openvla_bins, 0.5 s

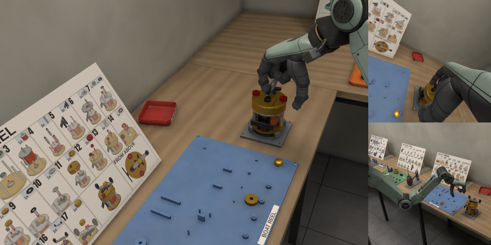R 222 -65 820, 7 78 63, -60 -47 65, 48, tips 20 11 147, 20 104 149, 8 53 90, -13 48 79. Base. Camera 635, -8 -80 -60

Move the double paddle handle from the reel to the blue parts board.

131 75 181 135 77 85 50 130 140 116 131 114 114 128 128 128 128 128 128 128 128 128
